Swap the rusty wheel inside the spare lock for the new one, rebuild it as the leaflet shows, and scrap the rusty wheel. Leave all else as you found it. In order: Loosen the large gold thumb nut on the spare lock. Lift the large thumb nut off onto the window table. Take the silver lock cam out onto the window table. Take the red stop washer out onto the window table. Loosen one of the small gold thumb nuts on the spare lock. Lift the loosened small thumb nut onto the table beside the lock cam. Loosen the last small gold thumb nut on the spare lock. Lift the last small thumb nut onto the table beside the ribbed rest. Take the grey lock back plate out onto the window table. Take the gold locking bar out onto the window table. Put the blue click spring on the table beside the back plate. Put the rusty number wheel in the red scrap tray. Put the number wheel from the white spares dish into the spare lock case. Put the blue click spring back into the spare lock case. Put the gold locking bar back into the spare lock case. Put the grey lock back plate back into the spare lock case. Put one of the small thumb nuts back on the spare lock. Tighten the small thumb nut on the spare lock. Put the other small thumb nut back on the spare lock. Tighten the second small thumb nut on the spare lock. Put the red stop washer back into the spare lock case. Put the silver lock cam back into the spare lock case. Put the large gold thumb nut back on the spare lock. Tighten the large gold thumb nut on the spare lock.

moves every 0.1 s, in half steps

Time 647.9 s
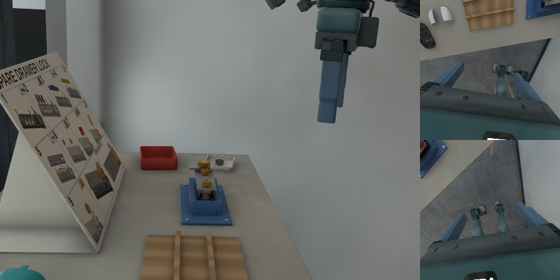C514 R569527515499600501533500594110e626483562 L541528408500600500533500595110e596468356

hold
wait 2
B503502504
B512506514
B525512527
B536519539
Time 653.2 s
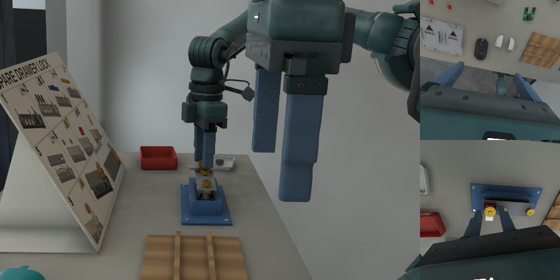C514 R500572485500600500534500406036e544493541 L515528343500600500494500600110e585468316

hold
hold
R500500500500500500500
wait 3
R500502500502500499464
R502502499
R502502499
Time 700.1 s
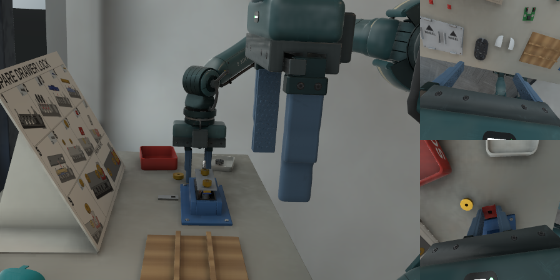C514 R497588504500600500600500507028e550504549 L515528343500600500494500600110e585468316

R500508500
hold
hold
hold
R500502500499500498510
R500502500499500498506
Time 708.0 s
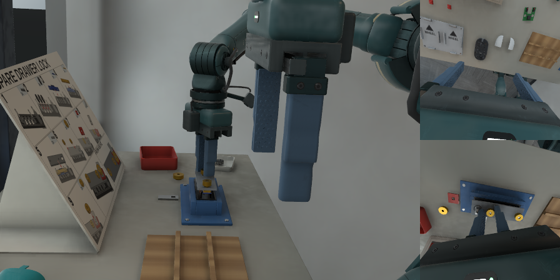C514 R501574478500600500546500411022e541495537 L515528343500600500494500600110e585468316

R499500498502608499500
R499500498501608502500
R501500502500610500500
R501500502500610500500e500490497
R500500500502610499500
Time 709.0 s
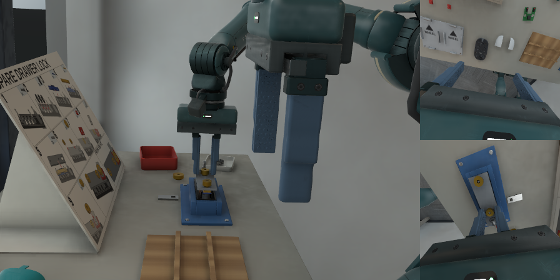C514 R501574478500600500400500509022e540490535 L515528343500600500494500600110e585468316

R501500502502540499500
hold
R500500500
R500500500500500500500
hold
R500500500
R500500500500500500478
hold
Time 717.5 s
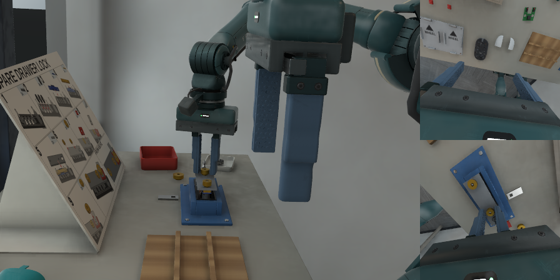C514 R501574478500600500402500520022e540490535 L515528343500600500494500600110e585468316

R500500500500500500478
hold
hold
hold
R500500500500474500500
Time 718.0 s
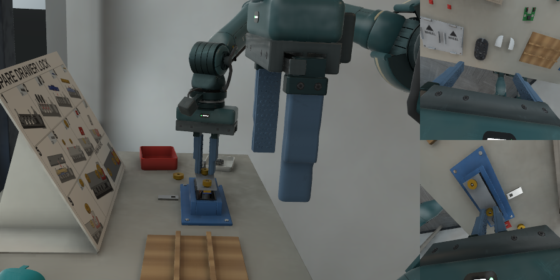C514 R501574478500600500402500518015e540490535 L515528343500600500494500600110e585468316

R500500500500432500500
R500500500500402500500
R500500500498392501500
R500500500498392501500e502506506
R500500500500392500500
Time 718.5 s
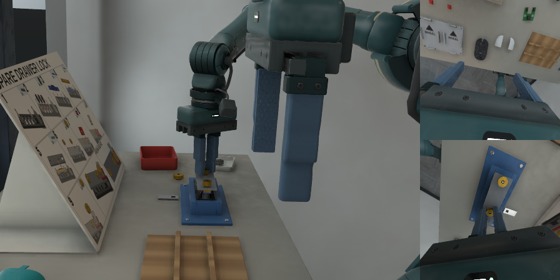C514 R501574478500600500427500432015e540492536 L515528343500600500494500600110e585468316

R500500500500392500500
R500500500500392500500e501506504
R500500500498390501500
R500500500498390501500
R500500500500392500500e501502502
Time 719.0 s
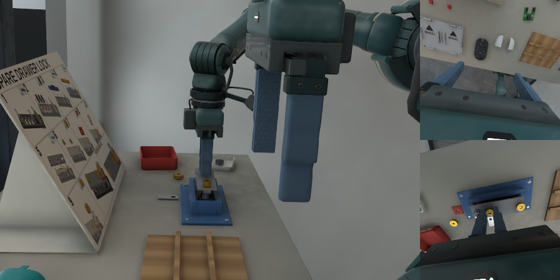C514 R501574478500600501521501402015e540495537 L515528343500600500494500600110e585468316

R500500500499392498500
R500500500499392498500
R500500500498390501500
R500500500498390501500e500500500
R500500500499392498500
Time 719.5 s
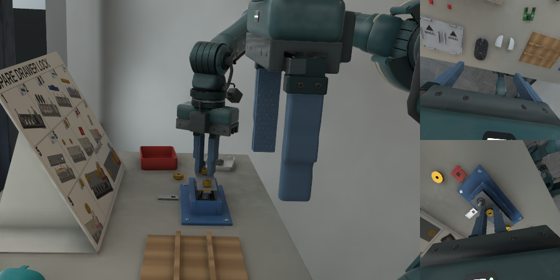C514 R501574478499600500590501457015e541496537 L515528343500600500494500600110e585468316

R500500500500392500500
R500500500500392500500
R500500500500390500500
R500500500500390500500e500500500
R500500500499392498500
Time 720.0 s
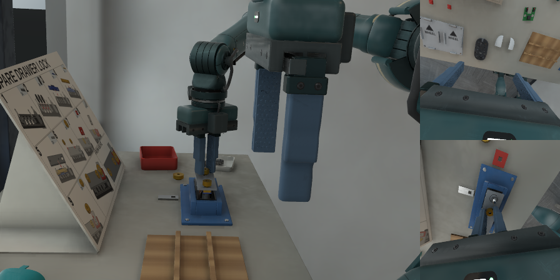C514 R501574478500600501583500556015e541497538 L515528343500600500494500600110e585468316

R500500500499392498500
R500500500500392500500
R500500500500392500500e500500500
R500500500500390500500
R500500500500390500500
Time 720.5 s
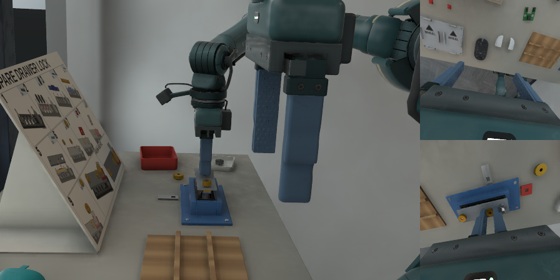C514 R501574478500600501485499599015e541498538 L515528343500600500494500600110e585468316

R500500500500392500500
R500500500500392500500e500500500
R500500500499416498500
R500500500499458498500
hold
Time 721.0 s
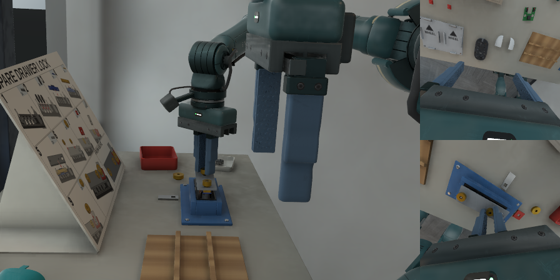C514 R501574478500600501425500566015e540499538 L515528343500600500494500600110e585468316

hold
R501500502500502500510
R501500502500502500507
R500500500
hold
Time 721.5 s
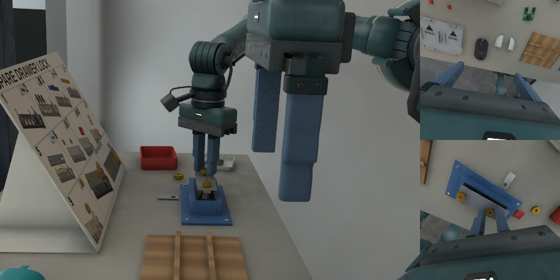C514 R501574478500600501426500567022e541499538 L515528343500600500494500600110e585468316

R500500500500506500500
R500500500500544500500
R500500500500586500500
R500500500500606500500e501496502
R500500500500610500500
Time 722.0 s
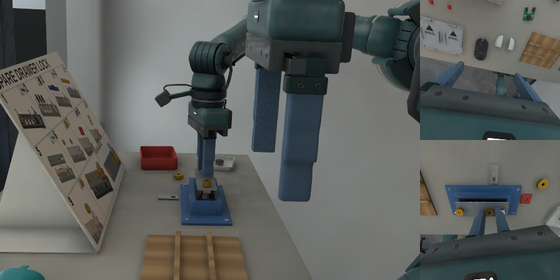C514 R501574478500600500481500598022e541499538 L515528343500600500494500600110e585468316

R500500500500608500500e499490496
R500502500500608500500
R500500500500608500500
R500500500502608499500
R500500500502610499500
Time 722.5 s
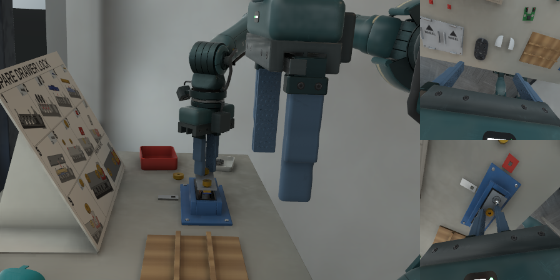C514 R501574478500600500566500575022e541498538 L515528343500600500494500600110e585468316

R500500500501610502500e499490496
R500500500501608502500
R499498498500608500500
R500500500500608500500
R500500500500610500500e500494500
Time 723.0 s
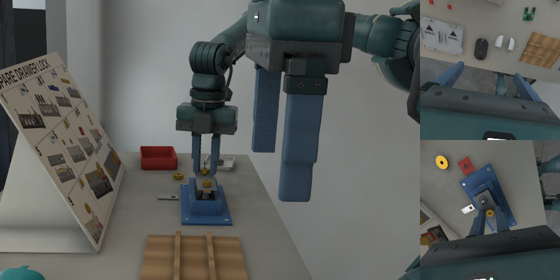C514 R501574478500600500596500472022e541497538 L515528343500600500494500600110e585468316

R500500500500608500500
R500500500500608500500
R500502500500608500500e499494496
R500500500500610500500
R500498500502610499500
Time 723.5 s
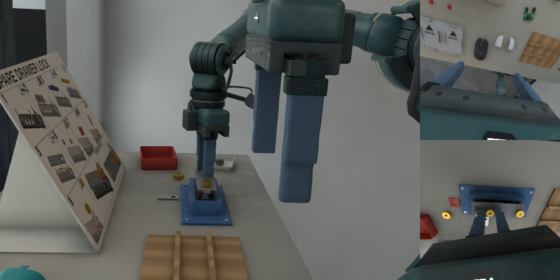C514 R501574478500600500525500403022e541495537 L515528343500600500494500600110e585468316

R500498500502608499500e499490496
R500500500500608500500
R500500500500608500500
R500500500502608499500e499490496
R500500500502610499500
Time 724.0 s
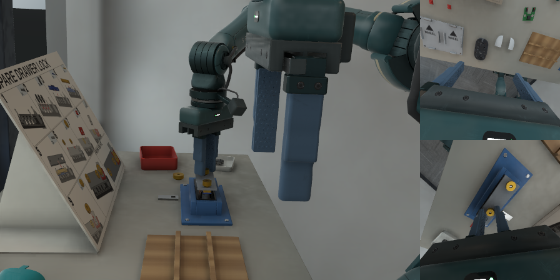C514 R501574478500600500430500429022e540493536 L515528343500600500494500600110e585468316

R500500500501608502500
R500500500501608502500
R500500500500608500500e499488493
R500500500500602500500
R500500500500564500500
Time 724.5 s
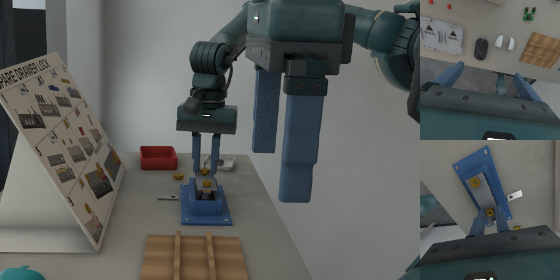C514 R501574478499600500401499511022e540490535 L515528343500600500494500600110e585468316

hold
R500500500500504500500
hold
hold
R500500500500498500478
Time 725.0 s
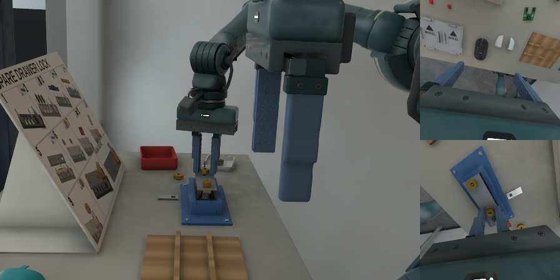C514 R501574478499600500402499521022e540490535 L515528343500600500494500600110e585468316

hold
hold
hold
R500500500500494500500
R500500500500456500500
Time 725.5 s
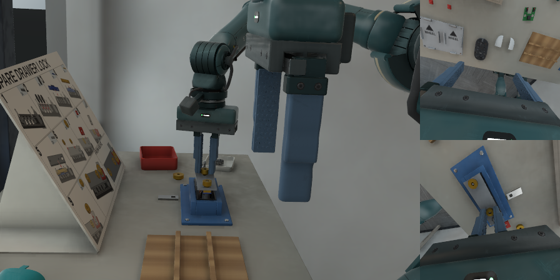C514 R501574478499600500401499514016e540490535 L515528343500600500494500600110e585468316

R500500500500414500500
R500500500500394500500
R500500500500390500500e500506503
R500500500500390500500
R500500500500392500500
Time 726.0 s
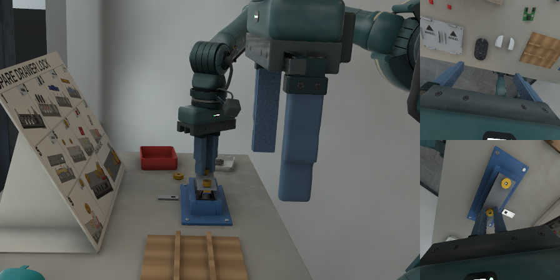C514 R501574478500600500434500425016e540493536 L515528343500600500494500600110e585468316

R500500500500392500500
R500500500500392500500e500502500
R500500500500390500500
R500500500500390500500
R501500502500392500500
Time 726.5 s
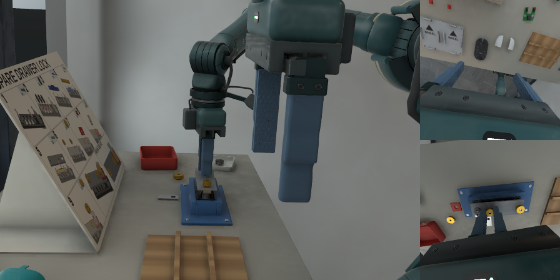C514 R501574478500600500530501405016e540495537 L515528343500600500494500600110e585468316

R501500502500392500500e500502500
R500500500499392498500
R500500500499390498500
R501500502500390500500
R501500502500392500500e501506504
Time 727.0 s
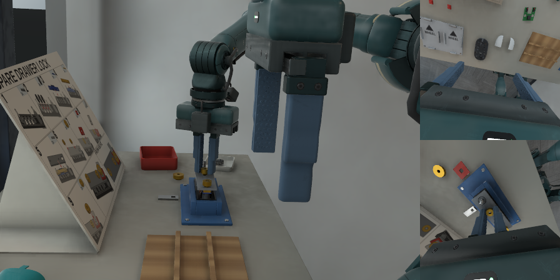C514 R501573478499600501597501476016e541496537 L515528343500600500494500600110e585468316

R501500502499392498500
R500500500499390498500e500500500
R500500500500390500500
R500500500500392500500
R500500500500392500500
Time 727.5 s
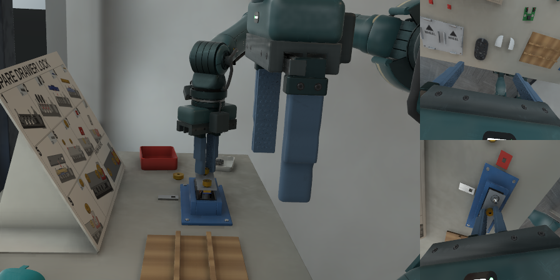C514 R501573478500600500570500571016e541498538 L515528343500600500494500600110e585468316

R500500500500390500500e500500500
R498500501500392500500
R500500500500392500500
R500500500500390500500
R500500500499392498500e500502500
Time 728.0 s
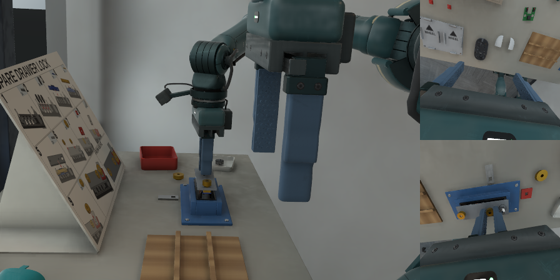C514 R501573478500600501475499597016e541499538 L515528343500600500494500600110e585468316

R500500500499392498500
R500500500500398500500
R500500500498436501500
R500500500500478500500
hold
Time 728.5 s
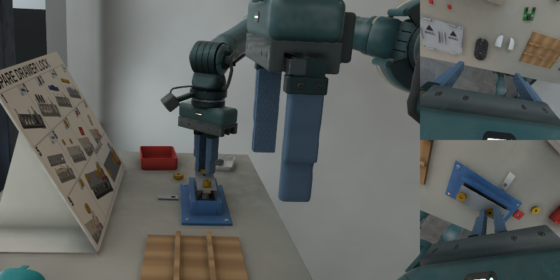C514 R501573478500600501425499567016e541500539 L515528343500600500494500600110e585468316

hold
R500500500500500500510
R500500500500500500506
hold
hold
